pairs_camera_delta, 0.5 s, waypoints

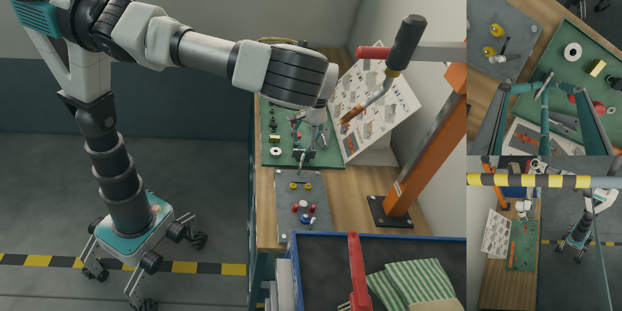R 246 -17 1062, -1 69 72, 2 -72 69, 1, tips 0 -9 199, 3 4 199, -5 4 198. Base. Camera 1583, 2 -69 -72

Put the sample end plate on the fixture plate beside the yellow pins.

position x=-39 y=-27 z=-58 grip=+12 thumb thumb_x=+0 thumb_y=+17 thumb_z=-6 index index_x=-18 index_y=-13 index_z=-10 middle middle_x=+17 middle_y=-12 middle_z=-9 | base forward=+0 left=+0 turn_left=+0.0
